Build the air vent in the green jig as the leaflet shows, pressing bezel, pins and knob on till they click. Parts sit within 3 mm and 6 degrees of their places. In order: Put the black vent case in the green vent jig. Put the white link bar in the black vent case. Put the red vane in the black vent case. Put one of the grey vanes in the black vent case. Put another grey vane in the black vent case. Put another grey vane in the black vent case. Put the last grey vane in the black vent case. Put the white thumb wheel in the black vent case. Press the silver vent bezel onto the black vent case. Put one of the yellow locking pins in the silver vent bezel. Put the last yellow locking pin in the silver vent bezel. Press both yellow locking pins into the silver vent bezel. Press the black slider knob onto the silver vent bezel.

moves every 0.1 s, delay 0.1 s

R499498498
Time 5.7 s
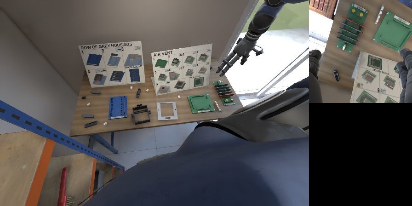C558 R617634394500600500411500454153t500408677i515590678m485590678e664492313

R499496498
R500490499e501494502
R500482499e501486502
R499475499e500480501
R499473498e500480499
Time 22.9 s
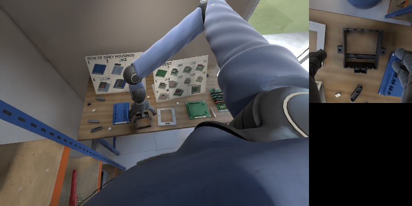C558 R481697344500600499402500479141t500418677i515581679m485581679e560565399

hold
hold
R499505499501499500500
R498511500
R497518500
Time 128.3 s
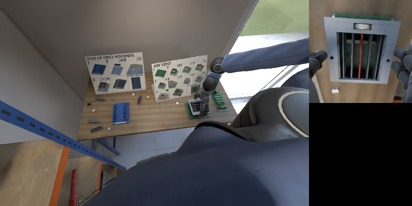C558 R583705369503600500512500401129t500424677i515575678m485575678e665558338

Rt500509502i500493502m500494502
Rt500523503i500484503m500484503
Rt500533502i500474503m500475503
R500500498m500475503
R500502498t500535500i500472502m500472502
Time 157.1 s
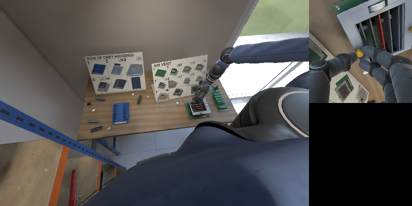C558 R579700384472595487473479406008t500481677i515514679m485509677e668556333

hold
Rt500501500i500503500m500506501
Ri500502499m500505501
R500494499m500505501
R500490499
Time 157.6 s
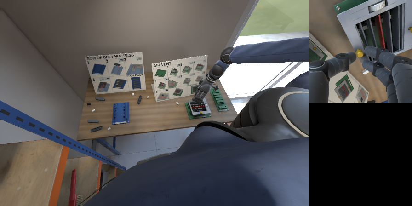C558 R579700384472595487473479406014t500481677i515518678m485516677e669556332

R500489497501499499500
R499490495501498498500t500496500i500504500m500505501
R499493493501496497500t500487500i500512500m500513500
R500496490502495495500t500479500i500520500m500521500
R500497487503493494500t500474500i500526500m500526500
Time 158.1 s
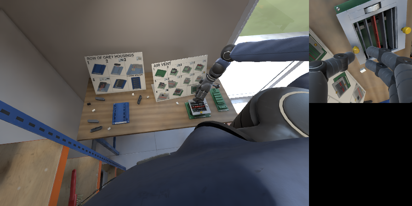C558 R579696381478597489478484404043t500466677i515531678m485531678e669556331

R500497485504492493500t500473500i500528500m500528500
R500497484504492493500t500480500m500521500
R500497484504492493500i500512500
R500497485505492493500m500505500
R500498485505492493500
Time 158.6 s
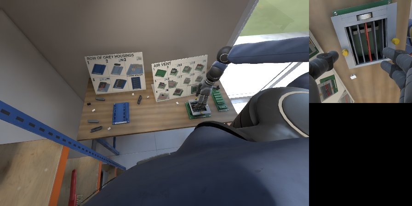C558 R580695373492600495491494401091t500443677i515555678m485556678e669556332

R500498485505493493500
R500498487504494494500
R500498490503495496500
R500498493502497498500
hold
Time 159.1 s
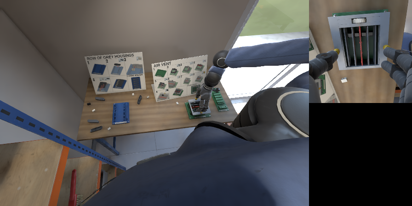C558 R580695369499600500500500400091t500442677i515556678m485556678e668556333

R500499498
R500499498500500499500
hold
hold
R499502500
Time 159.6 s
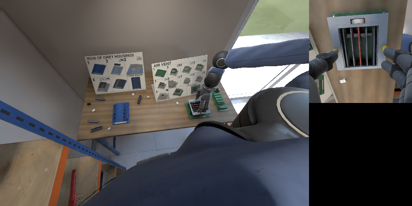C558 R580695368500600500500500400091t500442677i515556678m485556678e668556333

R499506500499500501500
R499507499
R500505499499500500500
R500505499t500501500
R500507499499500500500t500502500e497500506
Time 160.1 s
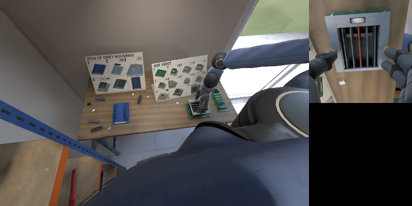C558 R580697369500600499500499400094t500441677i515557678m485556678e667557335

R500509499e496499506
R500510499t500504500i500498501
R500511498499500500500
R500513498i500497502
R500513498t500503501i500497502
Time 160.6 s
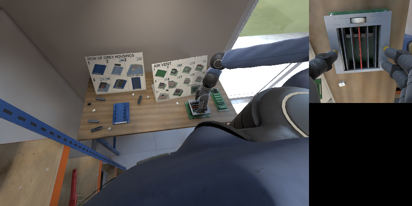C558 R580700370501600497500497400091t500443676i515557677m485556678e665557339

R500512497499499500500t500502501
hold
Ri500497502
R501508497500499501500
R501502496501499501500t500502502
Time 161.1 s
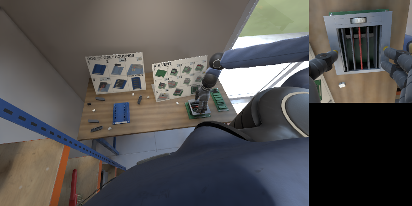C558 R581700370501600497500497400091t500443676i515556678m485556678e666557339

R501494496502499501500
R500485496503499501500
R499475496t500501500i500499500
R499470497t500499499i500501499
R499476499t500498499i500502499
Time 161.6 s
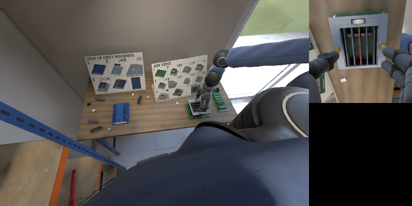C558 R580691368500600500500500400088t500444677i515554679m485556678e669556331

R498484500
R499492500
hold
hold
hold
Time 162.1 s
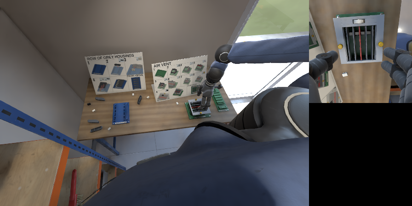C558 R580687369500600500500500400091t500443677i515556678m485556678e670555330

hold
Rt500495501i500505501m500505501
Rt500483503i500516502m500516502
Rt500473502i500527501m500527501
Rt500475500i500528499m500528499
Rt500480497i500520498m500520498
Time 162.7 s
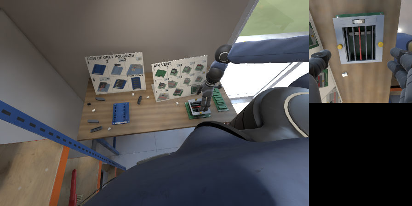C558 R580687369500600499501499400140t500418679i515580680m485580680e670555330

hold
hold
hold
R492499499t500504500i500496500m500496500
R483499499500499500500t500513500i500488500m500488500
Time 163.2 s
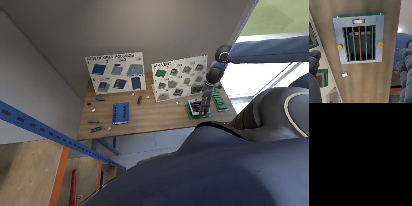C558 R579687369500600500500500400153t500408677i515590678m485590678e669555332

R469499500500498500500
R457498501500497500500t500510499i500490499m500490499
R449498502500497500500t500508499i500490499m500490499e465500547
R446499502500497500500t500507500i500489500m500489500
R446498502499496500500t500506500i500488500m500488500
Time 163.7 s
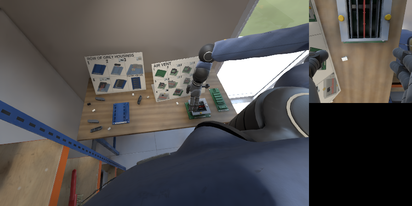C558 R554687370500600499506499400121t500426677i515570678m485570678e653555354

R446498500499496500500t500506500i500488500m500488500
R446498501500496500500t500507500i500488500m500488500
R446499501500496500500t500508500i500488500m500488500e452501539
R446499501499496500500t500508500i500488500m500488500e450501536
R446498501499497500500t500509500i500488498m500488498e450502532
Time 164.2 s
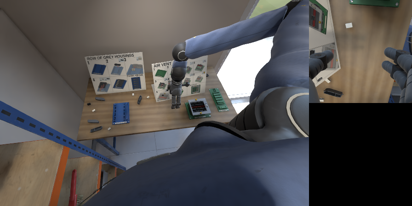C558 R527687371501600498513498401096t500436677i515554678m485554678e624557378

R447499501500497500500t500509500i500488493m500488493e450501529
R447498502500496501500t500509500i500488488m500488488
R446498501500496501500t500509500i500487484m500487484
R446498502500496500500t500510498i500489488m500489488
R446499501500496500500t500512491i500490493m500490493e447501518
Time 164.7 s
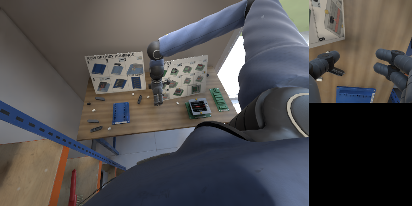C558 R498686373501600497520497402062t500449676i515533662m485533662e594557392

R446499501500496500500t500512487i500490498m500490498
R447498502500497500500t500512485i500495500m500495500
R446498502500497500500t500511489i500495500m500495500
R446499501500496501500t500509494i500496500m500496500
R447499501500496501500t500507498i500496500m500496500e451503504
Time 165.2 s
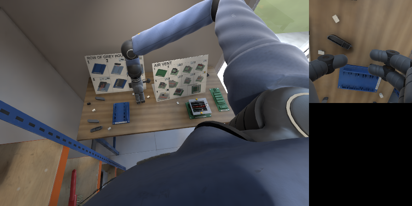C558 R469685375501600496527496404034t500468659i515524660m485524660e565558399

R447499502500497501500t500506500e451499503
R446498502500497501500t500506500e451500501
R447499501500496500500t500503500
R446496502500496500500t500503499i500498499m500498499
R447500501500497500500t500499500i500499500m500499500
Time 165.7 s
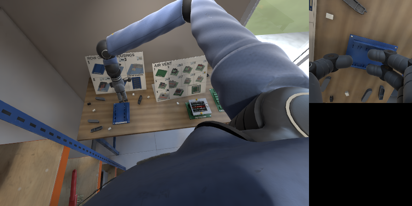C558 R440686376502600495533495406025t500475658i515522660m485522660e536559399

R446499501500497501500t500502499i500498499m500498499
R446498501501496501500t500502501i500501501m500501501
R447498501501496500500i500501500e449500488
R447499502500496500500e450501486
R446499502500497501500e450502484
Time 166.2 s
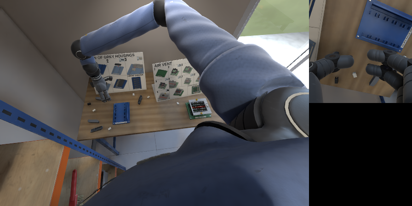C558 R411686378503600494539494408022t500477659i515521660m485521660e509560393

R446498501501497501500
R446498501501496501500
R447503501500496500500
R450507501501497500500
R460513501501498501500
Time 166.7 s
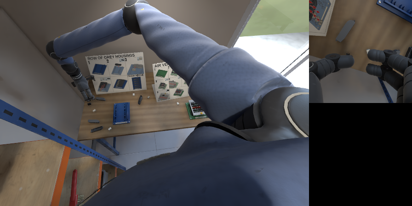C558 R383688380504600494545493411022t500477659i515522660m485522660e481563380

R471519500501498501500
R482523501
R489525499501499501500
R494526499
R497526499
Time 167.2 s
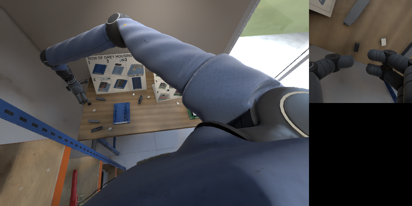C558 R372703380503600494548493412022t500477659i515522660m485522660e469572371

R500523499
R500516499
R500508499
hold
hold
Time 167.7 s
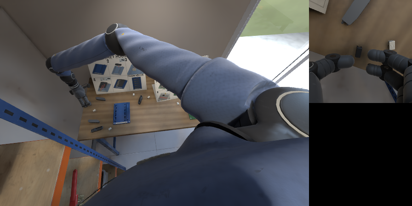C558 R372709381503600494548493412022t500477659i515522660m485522660e468577369

hold
hold
hold
R501499499
hold
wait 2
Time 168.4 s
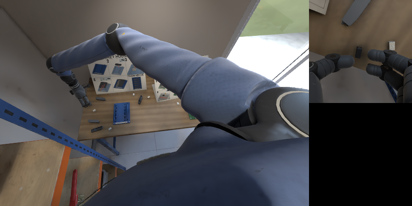C558 R373709381503600494548494412022t500477659i515522660m485522660e468577369

R500501499500502500500
R500503499500504500500
R500506500500507499500
R501508500500509499500
R501509499500508500500
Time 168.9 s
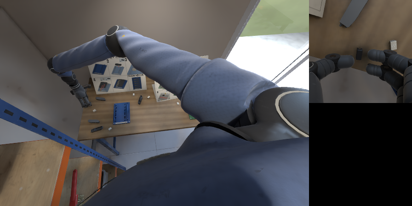C558 R373712381503600493539493408022t500477659i515522660m485522660e468580368

R501508500500505500500
R500507500
R500506499
R500503498
hold
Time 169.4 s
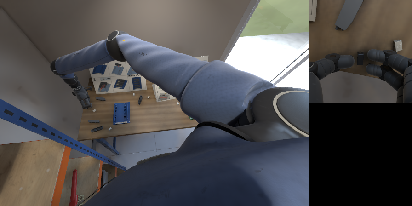C558 R373716382503600493535493406022t500477659i515522660m485522660e467584367

hold
R501499499
Rt500504500i500496501m500495500
Rt500505500
Ri500495500m500494500
Rt500504500i500494500m500494500
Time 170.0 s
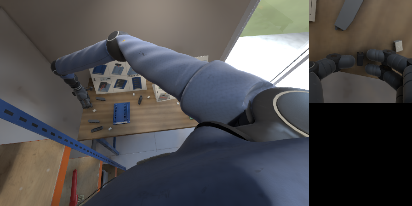C558 R373716382503600493535493406015t500481659i515519661m485518661e467584367

Rt500503500i500494500m500494500
Rt500503500i500495500m500494500
Rt500504500i500494500m500494500
Rt500500499i500499499m500499499
Rt500501498i500498498m500498498
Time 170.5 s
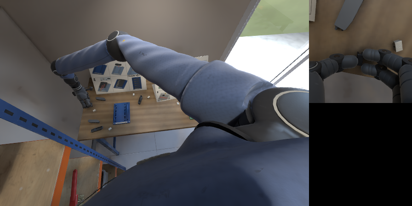C558 R373716382503600493535493406006t500484660i515512661m485511661e467584367

Rt500502497
Rt500504498i500497499m500497499
hold
Rm500497499
Ri500497499
hold
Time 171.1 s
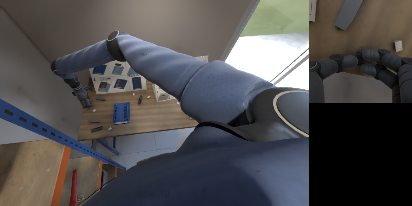C558 R373716382503600493535493406005t500484659i515512660m485511660e467584367

R500498499
R500492499
R500483498
R502469498
R505457499500501500500e509473513
R514452499
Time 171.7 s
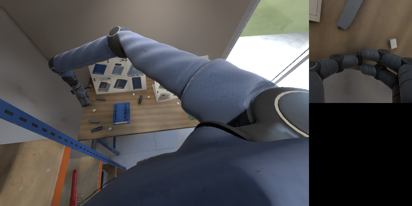C558 R374706381502600494534493406005t500484659i515512660m485511660e472575372

R523453498e524464522
R535463498500501499500e529463523
R545473498500501498500e536473523
R551485497499501498500e540488523
R553494497499502498500e543496521
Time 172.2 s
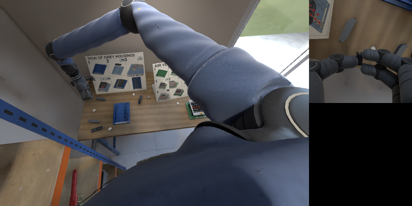C558 R391687381503600495533494406005t500484659i515512660m485511660e491559386

R554498498499502498500e543499519
R554499497499501498500e544497516
R554500497500501498500
R554500497500502498500
R553500496500502498500
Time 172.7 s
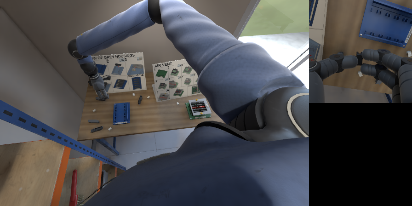C558 R420687380505600495530494405005t500484659i515512660m485511660e517557395

R553499497500502498500
R554499498
R554499498499501498500e544495506
R554499497500502497500
R552499497
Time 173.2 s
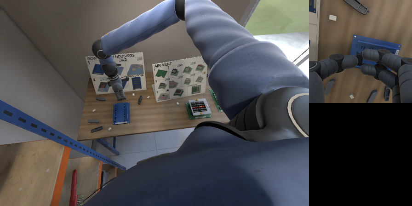C558 R452687379507600496526494404005t500484659i515512660m485511660e542555399

R552500497500501498500
R553499498500502498500
R553499498500502498500e546498498
R552499499500501498500e545495496
R553498499500501498500
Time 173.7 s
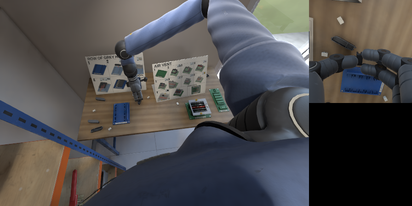C558 R482686378510599496523494403005t500484659i515512660m485511660e568552398

R552497500500502498500
R554501500
R553499502500501498500e549497488
R553498502500502498500e548495486
R552499501500502498500e549498483
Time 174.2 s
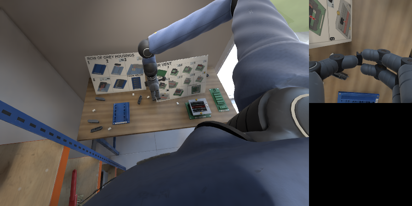C558 R508686379511599496521494402005t500484659i515511660m485511660e595551392

R552499501e550499480
R553499501500501498500e550500479
R553498502501502498500e549500476
R553499502501502498500e549501474
R552499501500502498500
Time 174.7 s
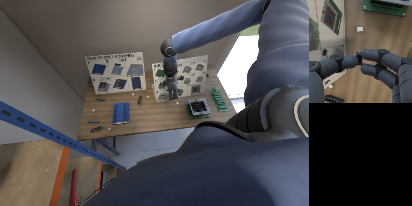C558 R540687381514599496517494402005t500484659i515511660m485511660e622550379

R552499501
R553499502501501498500
R554498502501502498500
R552498501501502498500
R551500501
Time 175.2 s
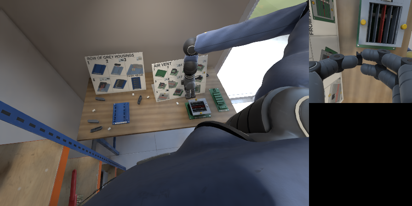C558 R566687382515599496514493401005t500484659i515511660m485511660e647552360

R545505501500501498500
R538511501500502498500
R524517501
R513522500
R504520499
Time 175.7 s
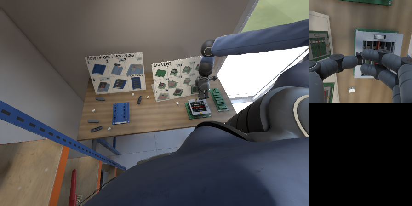C558 R586694384517598495512493401005t500484659i515511660m485511660e655555351

R501516499
R499507498
R499501498
hold
hold
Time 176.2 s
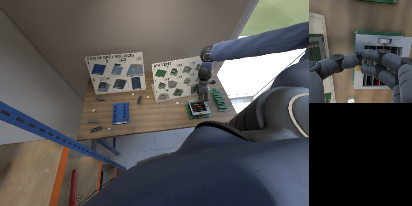C558 R587700383518598495512493401005t500484659i515511660m485511660e655556351

hold
hold
R498498499
hold
hold
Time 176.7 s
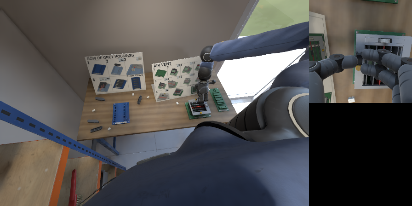C558 R587700384518598495512493401005t500484659i515511660m485511660e654556352

hold
R498499492e498499501
R496499485e499499500
R493499477499500499500
R492500472498500499500
R491501471498500500500
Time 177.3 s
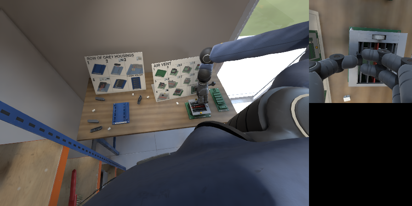C558 R584700375519598494512492401005t500484659i515511660m485511660e654556353

R492502475498501500500
R495506485
R498508493
R499506498
R500503499e502505497
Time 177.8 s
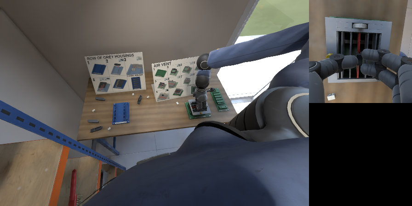C558 R582703368519598492511490401005t500484659i515511660m485511660e652557355

R500501499e502507496
R500501498e501503498
R498500499
R497499499
R497499498
